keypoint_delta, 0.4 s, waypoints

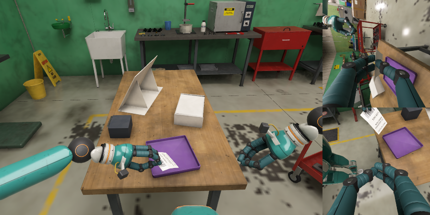R 256 465 405, -64 76 12, 19 0 98, 0, tips 0 -5 145, 12 4 147, -12 4 146. L -27 485 426, 88 43 19, -43 90 -9, 0, tips 0 5 145, 12 -8 146, -12 -7 146. Base. Camera 1495, -1 54 84, 100 2 0

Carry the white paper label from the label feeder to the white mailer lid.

R500500499498499497500499505t500502499i500498499m500499499 L499500499501500501501500501t500490495i500508497m500508496 B508431548
